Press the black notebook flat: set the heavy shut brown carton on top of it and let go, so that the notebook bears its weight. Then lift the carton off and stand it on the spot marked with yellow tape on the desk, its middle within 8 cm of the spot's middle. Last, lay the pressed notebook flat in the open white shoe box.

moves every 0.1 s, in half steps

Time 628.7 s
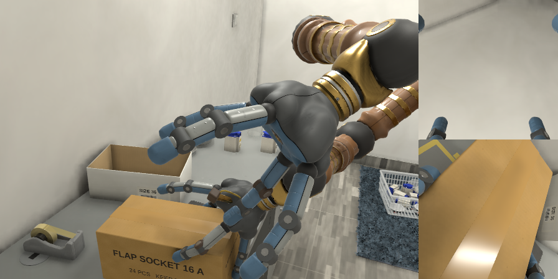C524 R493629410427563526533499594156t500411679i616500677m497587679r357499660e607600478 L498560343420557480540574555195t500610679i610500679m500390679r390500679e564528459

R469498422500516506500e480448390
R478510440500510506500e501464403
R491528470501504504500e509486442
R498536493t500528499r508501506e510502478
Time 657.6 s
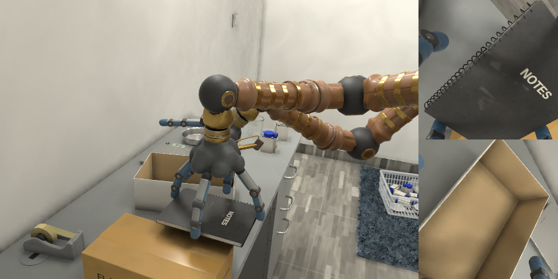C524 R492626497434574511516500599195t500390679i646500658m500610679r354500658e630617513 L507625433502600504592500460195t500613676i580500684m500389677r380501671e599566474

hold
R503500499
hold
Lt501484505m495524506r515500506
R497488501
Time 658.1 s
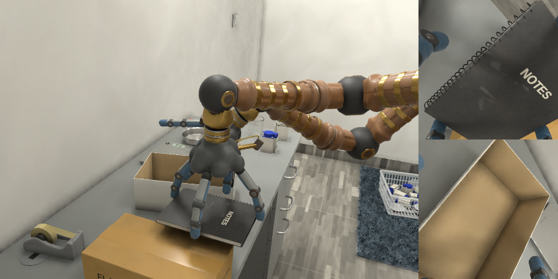C524 R492626497434574511516500599195t500390679i646500658m500610679r354500658e630617513 L506625433502600504592500460195t500613676i580500684m500389677r380501671e599566474

R488472504 Lt501484505
R486448504 Lt501483505
R493422502 Lt501483505
R510418514501502503500 Lt501483505
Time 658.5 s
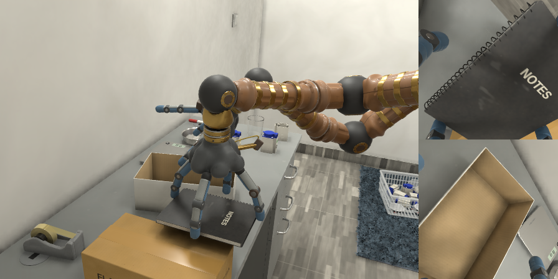C524 R489613498434574511516500599195t500390679i646500658m500610679r354500658e624613514 L506625433502600504592500460195t500613676i580500684m500389677r380501671e599566474

R534434537501504504500e501494523 Lt501483505
R552458558503506505500 Lt501483505
R562480572503508505500 Lt501483505
R569494576503508505500 L501496511t501483505
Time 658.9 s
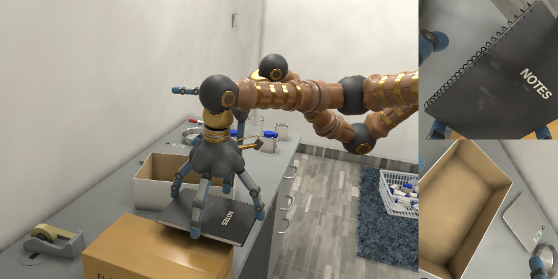C524 R501605512431571515521500598195t500390679i646500658m500610679r354500658e630615518 L507625433502600504592500460195t500613676i580500684m500389677r380501671e599566474

R569496578502508507500 L496498530499496502500t501483505
R569496578502508507500e561532508 L490500554499494502500t501483505r514500505
R570496579503508505500e559528505 L488502574499494502500t502483505
R569498576503508505500e558526498 L488502587499492502500t502483505
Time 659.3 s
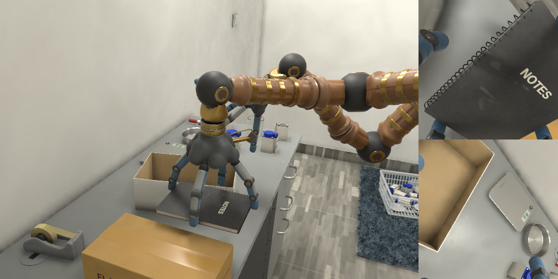C524 R514604527429568519526500597195t500390679i646500658m500610679r354500658e644623519 L504625444501600504593500464195t500613676i580500684m500389677r380501671e602564476

R569498576502510507500e557526494 L486502590499492502500t502483505
R569496576502510507500 L486502592501492503500t502483505
R567496576503508505500 L484502592501492503500t502483505e502482507
R568496574504508506500 L484502590501492503500t502483505e498480506
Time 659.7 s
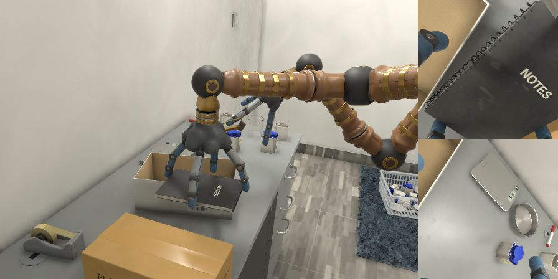C524 R529603545427563524531500595195t500390679i646500658m500610679r354500658e657629517 L501627465501600504595501470195t500613676i580500684m500389677r380501671e604560478

R568494574504510508500 L484502590501492503500t502483505e495486503
R566494573502510507500 L487502588501492503500t502483505e489486501
R563494570503508505500 L485504588501492503500t502483505e485484499
R555494561503506505500 L484502590503492503500t502482505e480484497
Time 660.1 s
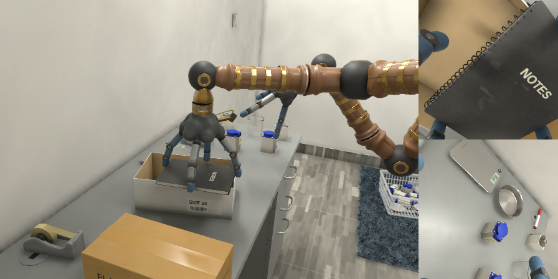C524 R544602562425559530537500593195t500390679i646500658m500610679r354500658e667632513 L497628486500600503597501477195t500613676i580500684m500389677r380501671e602557479

R542498544501506503500 L484502590503492503500t502482505e477486494
R527496526501504503500 L485500588501492503500t502482505r513499505e472484490
R512498508 L484502585501492503500t502482505m496524506e460484487
L485502575503494503500t502483505e461486485
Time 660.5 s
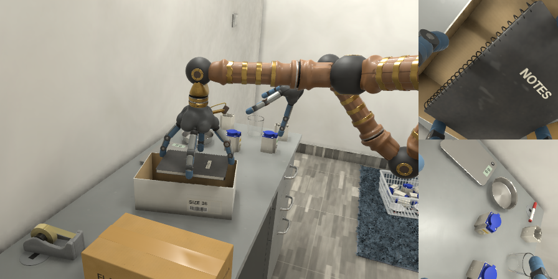C524 R551602569424557532539500592195t500390679i646500658m500610679r354500658e671633511 L493630509498600503599502484195t500613676i580500684m500388677r380501671e596553477

L488500559503496503500t502483505e467488485
L493496538t502483505
Lt502483505r513500505
Lt502483505
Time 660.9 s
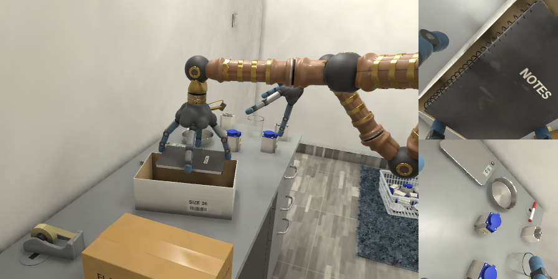C524 R550602569425557532539500592195t500390679i646500658m500610679r354500658e671633511 L492630516497600504599503485195t500613676i580500684m501389677r380501671e591551476

Lt502482505
R501498498 Lt502482505
Lt502482505
Lt502482505
Lt502482505
L501496496500498500500t502482505
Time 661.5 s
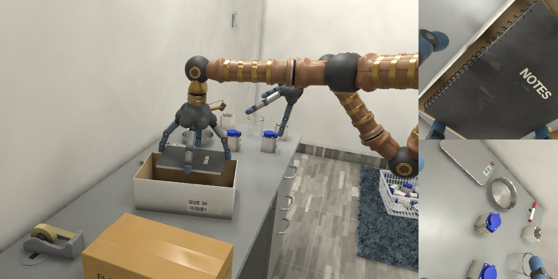C524 R550602569425557532539500592195t500390679i646500658m500610679r354500658e670633511 L492630516497600505599504485195t500613676i580500684m501388677r380501671e592551476

Lt502482505
Lt502482505
Lt502482505r512500505
L501498496t502482505
L501510496t502482505
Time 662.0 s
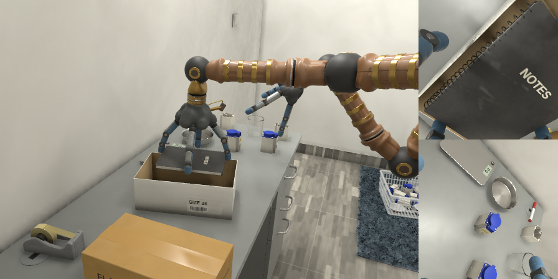C524 R550602569425557532539500592195t500390679i646500658m500610679r354500658e670633511 L491631516497600505599504486195t500613676i580500684m501388677r380501671e592551476

L501522496t502482505
L501530496t502482506
L501530496t502482506
L501532496t502483505
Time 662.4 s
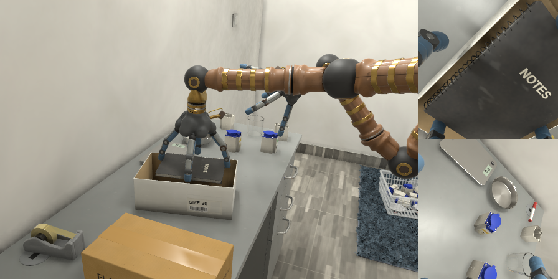C524 R550602569425557532539500592195t500390679i646500658m500610679r354500658e670633511 L491638516497600505599503486195t500613677i580500684m501388677r380501671e591555474

L501538496t503483505
L503550497t503483505
L503558497t503483505e477522480
L501562496t503483505e472520476
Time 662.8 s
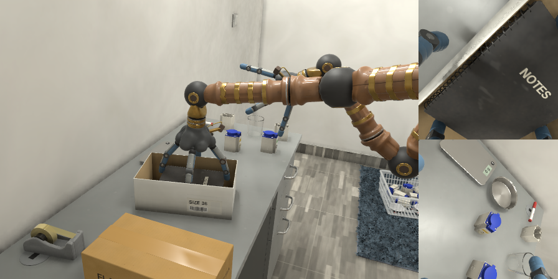C524 R550602569425557532539500592195t500390679i646500658m500610679r354500658e670633512 L491651516497600504599503486195t500613677i580500684m501388677r380501671e588560471

L501558498t503483505
L503544497t503483505
L504530495t503483505
L503520499t503483505
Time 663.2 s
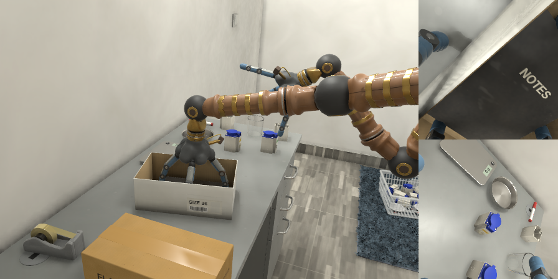C524 R550602569425557532539500592195t500390679i646500658m500610679r354500658e670633511 L491661516497600505599503486195t500613677i580500684m501388677r380501671e585564467

L503518497t503483505
L502510494t503483505
Lt503483505
Lt503483505
Lt503483505r511500505
L501498496t502487504m496518505r508500503
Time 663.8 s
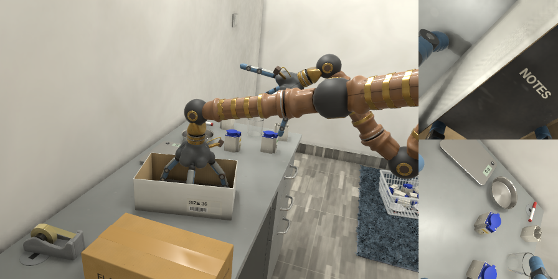C524 R550602569425557532539500592195t500390679i646500658m500610679r354500658e671633511 L491664516497600505599503486195t500613677i580500684m501388677r380501671e583566466

L503500499t501496501m499506502r503500501
Lt500501500i501500500m500499500r500500499
L503500499t500501500i502500500m500499499r499500499
L503496499t500502501i503500501m500498499r498500499
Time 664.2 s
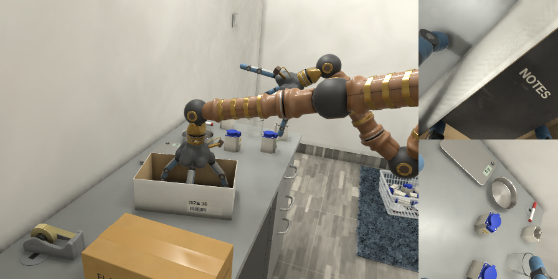C524 R550602569425557532539500592195t500390679i646500658m500610679r354500658e670633511 L491664516498600505599503486195t500615676i580500685m501387677r379501670e583566465

L503480499t500502500i503500501m500498499r497500499
L503462499t500506497i511500501m500494497r493500497
L503444499t500509493i528500492m500490493r487500493
L503432497t500506495i532500489m500492495
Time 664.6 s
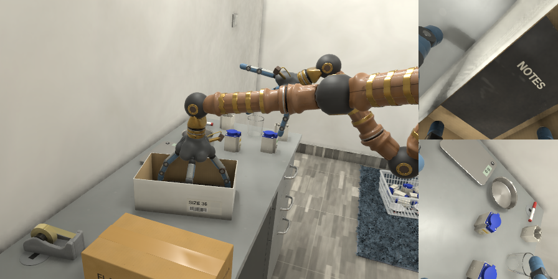C524 R550602569425557532539500592195t500390679i646500658m500610679r354500658e670633511 L491658516497600505599504486195t500619675i588500686m501383675r374500668e586563468

L503416499i526500488m500496497r494500496e509460522
L501402496t500499500i516500492m499500500e511450523
L508398488499500504500r497499499
L516408478499500508500i504500498r497499499
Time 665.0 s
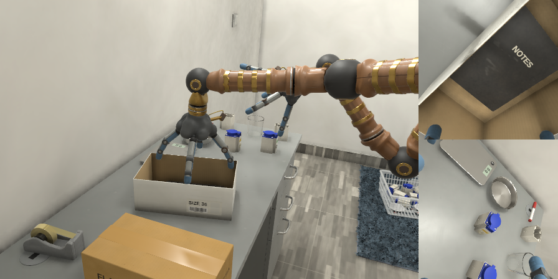C524 R550602569425557532540500592195t500390679i646500658m500610679r354500658e670633511 L492636516495600506599505486195t500623671i619500673m500378671r367500664e594555476

L526440467502500513500r499500499
L532470456502500518500r503500501
L536484449499500521500i501500499r504500501e590528522
L540482444501500523500r505500502
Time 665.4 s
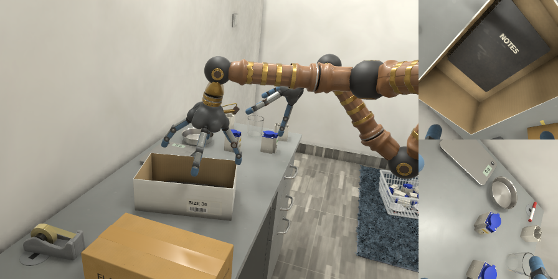C524 R550602569425557532539500592195t500390679i646500658m500610679r354500658e670633511 L498627507482598508597519486195t500622671i621500672m500378671r368500664e614558483

L547478436502500526500r505500502
L548484434503498528500r504500503
L542496438502498532500r504500504
L531514451501500534500r505500504e594570473
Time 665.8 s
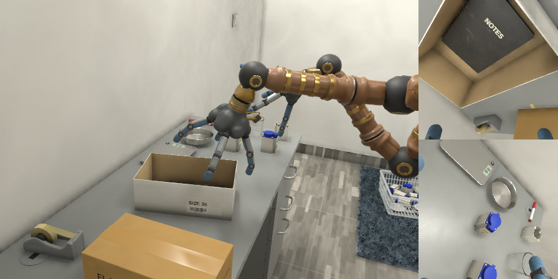C524 R550602569425557532539500592195t500390679i646500658m500610679r354500658e670633512 L507623494461591511591540487195t500622671i621500671m500378671r373500667e639570482

L510538476502500532500r505500504
L491548497504498527500
L472538507502498518500
L462520512501500509500
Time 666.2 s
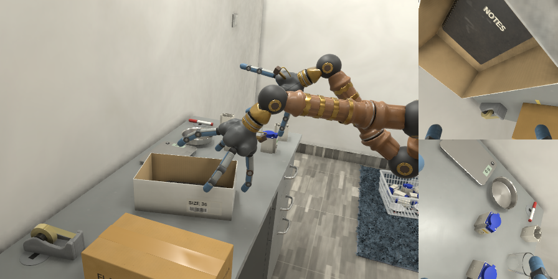C524 R550602569425557532539500592195t500390679i646500658m500610679r354500658e670633512 L505631492444582513581558489195t500622671i621500671m500378671r378500671e649583475

L457508515
L454498516e453486509
L454496516t500498501e450482511
L452498516e449488506
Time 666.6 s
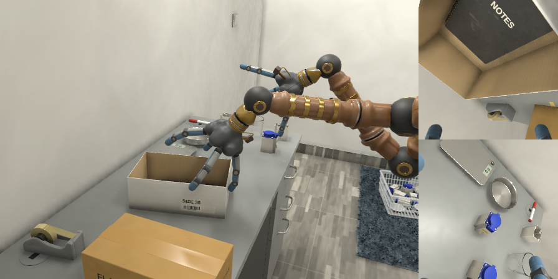C524 R550602569425557532539500592195t500390679i646500658m500610679r354500658e670633512 L495632496443581513581558489195t500624670i621500671m500378671r378500671e639581477

L452498516t500497501e448488504
L454498516t500497502e451486502
L454498516t500497502
L454496516
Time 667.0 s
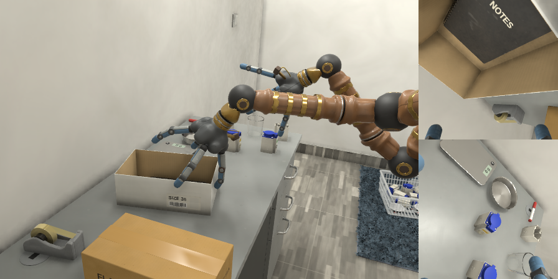C524 R550602569425557532539500592195t500390679i646500658m500610679r354500658e670633512 L484632501443581513581558489195t500623671i621500671m500378671r378500671e628577477

L452498516t500497501
L453498514
L454496516
L454496516t500498501e447480495
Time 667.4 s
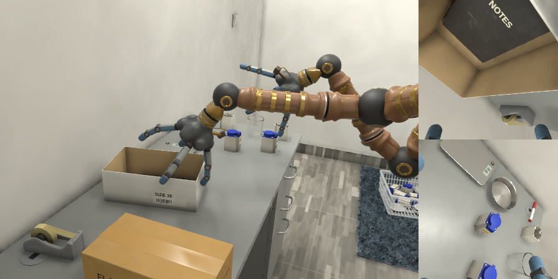C524 R550602569425557532539500592195t500390679i646500658m500610679r354500658e670633512 L473632505443581513581558489195t500621672i621500671m500378671r378500671e616575477

L454496516e445478494
L460496512e450484492
L475494506t500499501
L501486498
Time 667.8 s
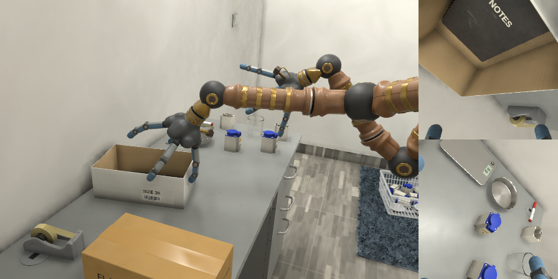C524 R550602569425557532539500592195t500390679i646500658m500610679r354500658e670633512 L465632508443581513580558489195t500621672i621500671m500378671r378500671e607571476

L537472485
L558454478
L554432478t500501499e550486521
L538424481e533472520
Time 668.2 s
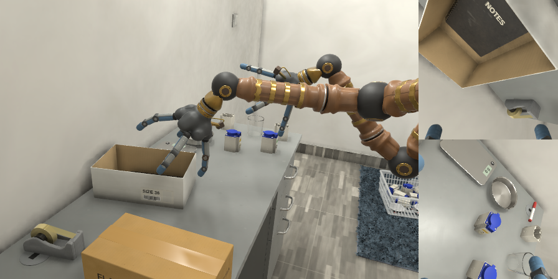C524 R550602569425557532539500592195t500390679i646500658m500610679r354500658e670634512 L473624505442581514580559489195t500620673i621500671m500378671r378500671e618570479

L526438486e518474515
L518458491
L508480494
hold
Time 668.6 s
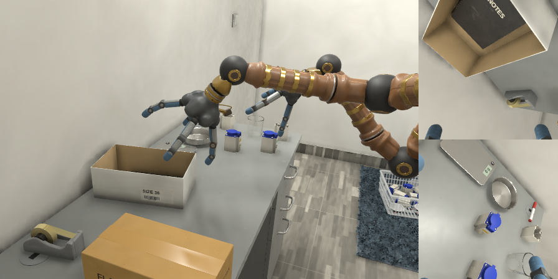C524 R550602569425557532539500592195t500390679i646500658m500610679r354500658e670633512 L478612503443581514580559489195t500621672i621500671m500378671r378500671e622566482

hold
hold
hold
hold
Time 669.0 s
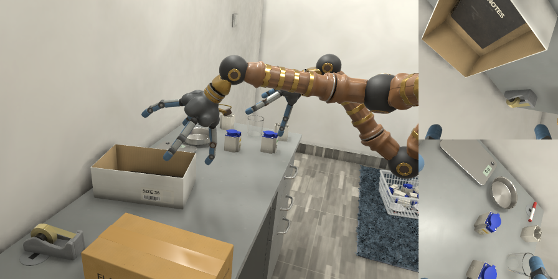C524 R550602569425557532539500592195t500390679i646500658m500610679r354500658e670633512 L478612503443581513580559489195t500621672i621500671m500378671r378500671e622566482

hold
hold
hold
hold
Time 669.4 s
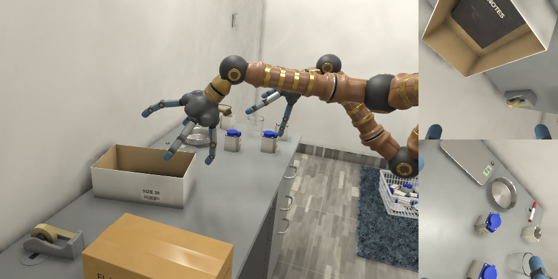C524 R550602569425557532539500592195t500390679i646500658m500610679r354500658e670633512 L478612503443581513580559489195t500621672i621500671m500378671r378500671e622566482

done
